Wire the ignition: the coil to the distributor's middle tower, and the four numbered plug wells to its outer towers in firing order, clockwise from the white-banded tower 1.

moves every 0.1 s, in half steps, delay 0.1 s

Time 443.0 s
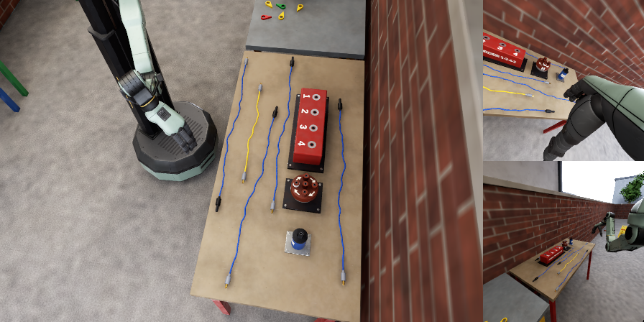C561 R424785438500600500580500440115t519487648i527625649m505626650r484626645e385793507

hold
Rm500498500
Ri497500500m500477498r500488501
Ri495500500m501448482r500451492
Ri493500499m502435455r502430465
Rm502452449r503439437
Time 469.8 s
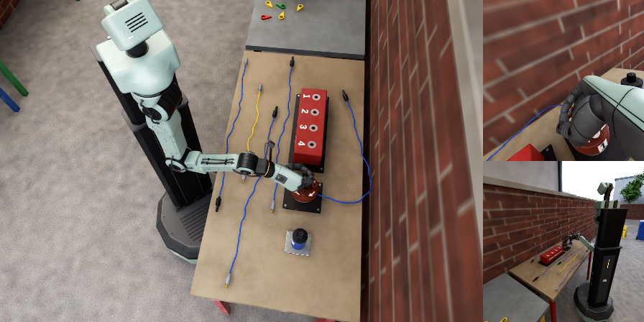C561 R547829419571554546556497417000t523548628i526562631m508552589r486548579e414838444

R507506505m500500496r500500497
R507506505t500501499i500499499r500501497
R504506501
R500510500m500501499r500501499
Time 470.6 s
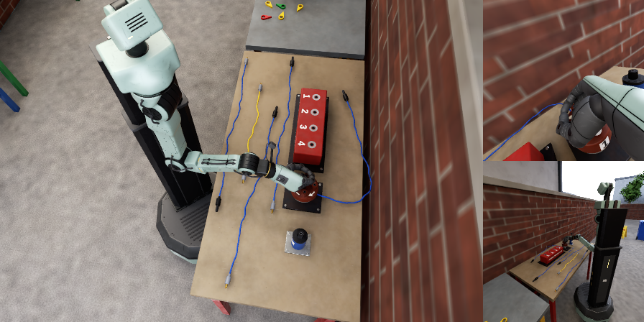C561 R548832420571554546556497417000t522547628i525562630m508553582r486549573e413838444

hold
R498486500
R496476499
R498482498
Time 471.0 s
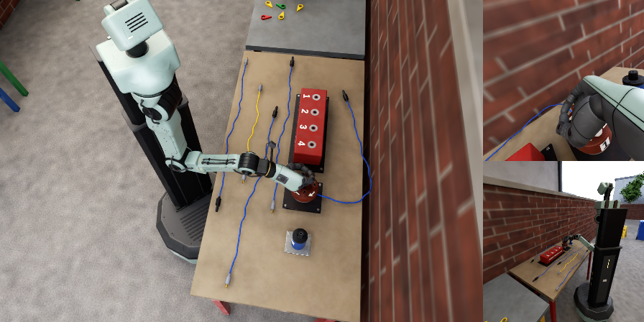C561 R548830420571554546556497417000t522547628i525562630m508553582r486549573e413838444

hold
hold
hold
R516496496499502504500t500500499i500501500m500500501r500500501
R533494489497504508500t500494500i499508500m500500503r500500503
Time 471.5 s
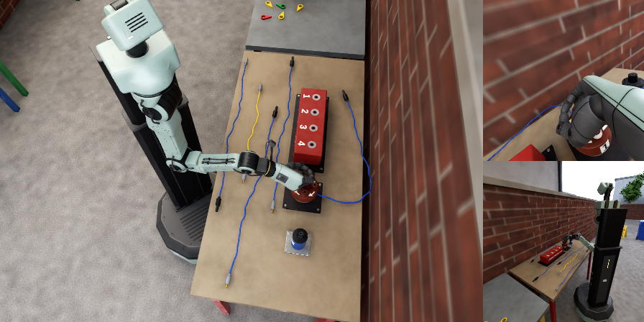C561 R547829420571554546556497417000t522547628i525562630m508553582r486549573e414838444

R546498485496508517500t500487502i498516500m500500506r500499506
R552506482494512525500t500486501i498517500m500500506r500499506
R554508482492514529500m500499504
R552508480493516531500m500500502
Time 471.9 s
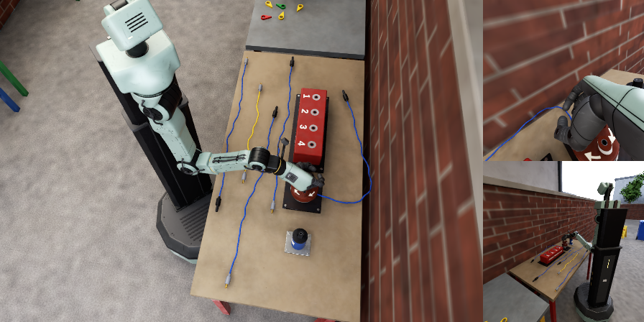C561 R556829417566564540551501414009t522536629i524576630m508553587r486548578e428837439

R545510479493518531500
R540514482493518531500i500499500
R536514483493516533500
R532514483493516533500t500501500
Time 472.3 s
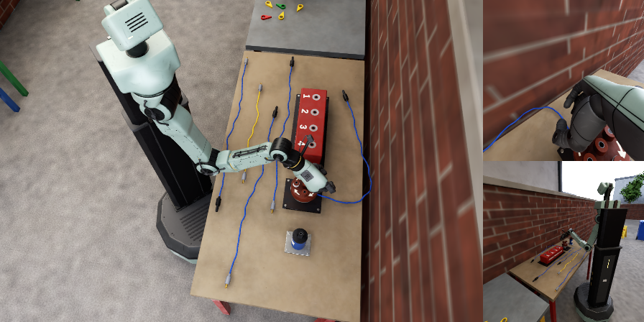C561 R566833412553580528538507408016t522532629i523581630m508553589r486548580e449833436

R524518484493516531500
R520520485493516531500
R516520485491516532500
R512522488491516532500
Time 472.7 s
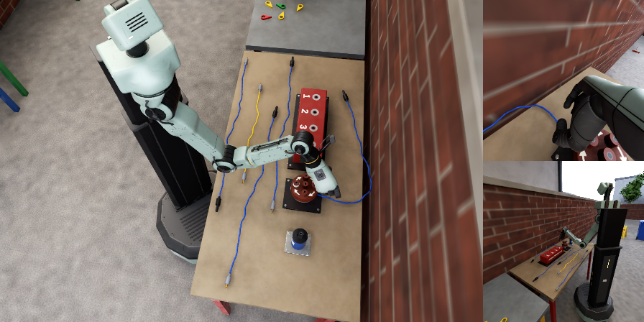C561 R571837408535592519524510404015t522533629i523580630m508553589r486548580e466826436

R509524491493516531500
R505524491493516531500
R503526492493516531500
R499530496493516531500
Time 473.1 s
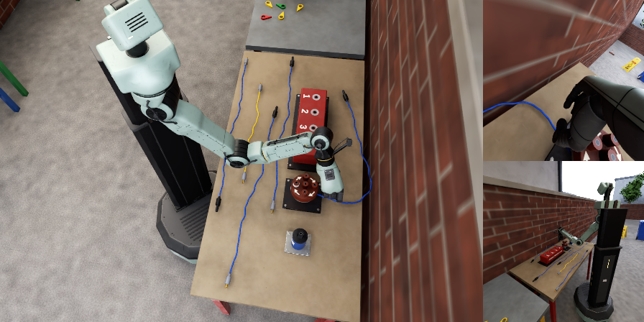C561 R572843405514599510510508401014t522533629i523580630m508553589r486548580e478818437

R498534498493516531500
R496538501493516531500
R494538501494514527500
R494538503495512523500
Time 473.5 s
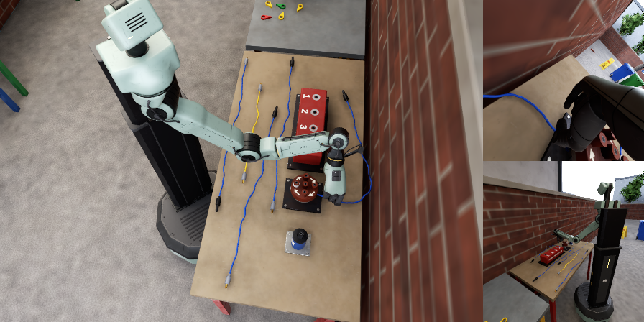C561 R571850404490599504496504400014t522533629i523580630m508553589r486548580e489809438

R494536503498508514500
R496530503499502504500
R498518500
R498508500
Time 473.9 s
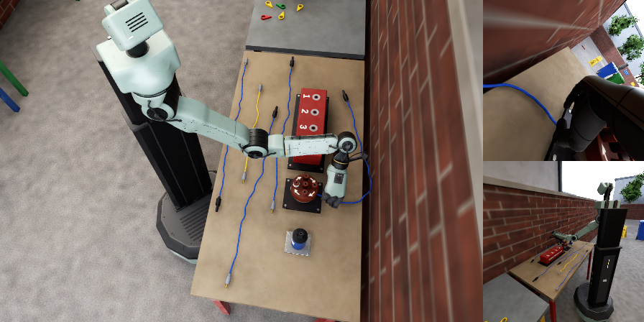C561 R569858404479598502489500401014t522533629i523580630m508553589r486548580e494804438

hold
hold
hold
R502514500
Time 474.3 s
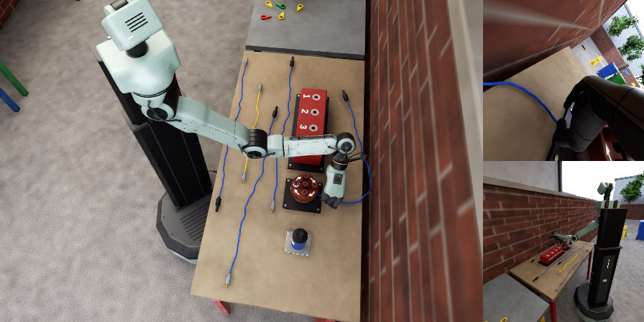C561 R569859405479598502490500401014t522533629i523580630m508553589r486548580e494804439

R502528500
R500536500
R500536500
R500528500
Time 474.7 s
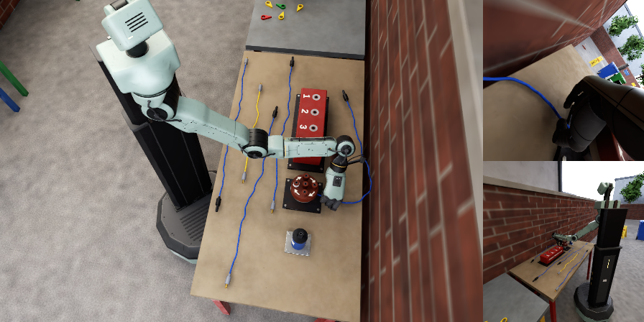C561 R569865404479598502490500401014t522533629i523580630m508553589r486548580e494804438

R500518500500500500500
hold
R500502500
hold
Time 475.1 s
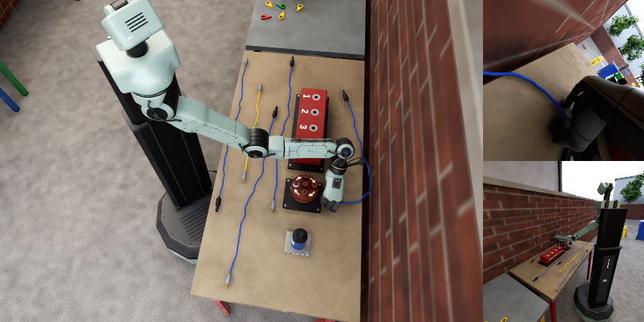C561 R570869404479598502490500401014t522533629i523580630m508553589r486548580e495803438

hold
R498500500t500501500i500498500
Rt500504500i500495500
hold
Rt500504500i501495500
Ri501495500
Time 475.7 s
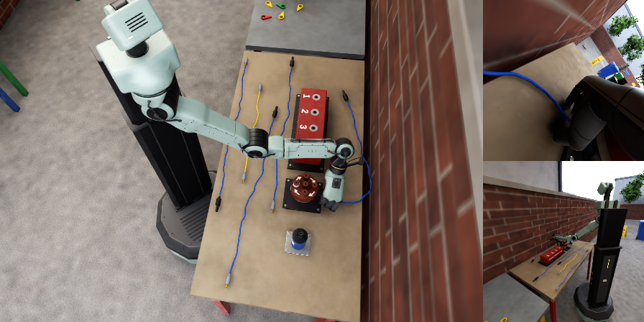C561 R569869405479598502490500401009t522536629i524576630m508553589r486548580e495804439

Ri501495500
Rt500502500i500495500
Rt500502500i500495500
Rt500503500i500495500
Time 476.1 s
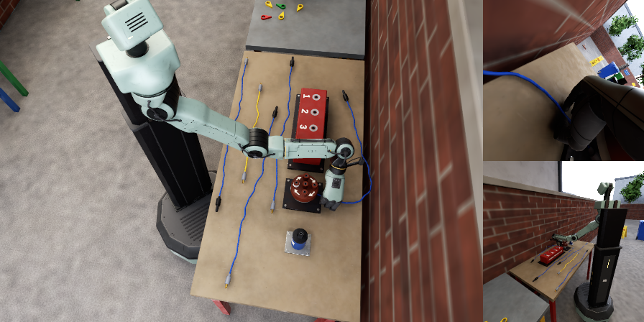C561 R569869405479598502490500401004t522539629i524570630m508553589r486548580e495804439

Rt500504500i501495500
Rt500505500i501495500
Rt500505500i501495500
Rt500505499i500495499
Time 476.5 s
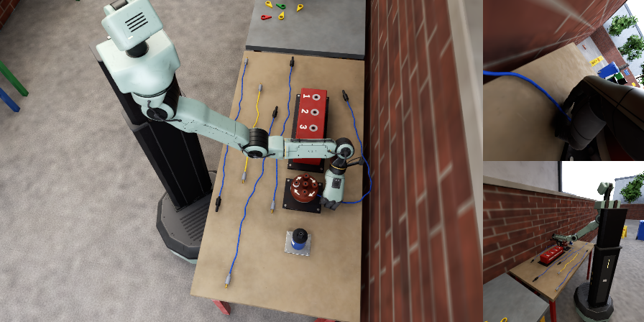C561 R569869405479598502490500401000t522542630i525565631m508553589r486548580e495804439

Rt501502498i500499499
Rt501506497i501495497m500500499r500500498
Rt502510495i502491495m500499496r500500496
Rt502512494i502489494
